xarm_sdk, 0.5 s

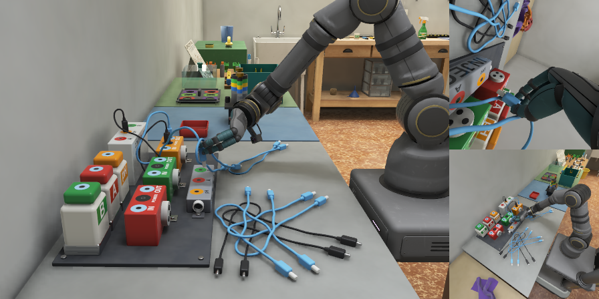R 520 25 125, 88 25 -41, -21 97 14, 7, tips 13 26 105, 18 48 106, 3 44 106. Base. Camera 476 863 415, 0 -94 -33, -100 0 0
arm.set_servo_cartesian([520.1, 24.9, 124.7, 161.0, 64.4, 175.1])
arm.set_gripper_position(74)
arm.move_thumb(13.3, 26.3, 104.5)
arm.move_index(18.1, 47.6, 105.8)
arm.move_middle(2.6, 44.1, 105.6)
base.move(0.0, 0.0, 0.0)

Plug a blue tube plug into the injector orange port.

arm.set_servo_cartesian([529.3, 61.4, 100.5, 180.1, 69.9, 179.4])
arm.set_gripper_position(0)
arm.move_thumb(14.3, 42.3, 99.5)
arm.move_index(17.0, 36.4, 101.6)
arm.move_middle(3.4, 39.4, 103.0)
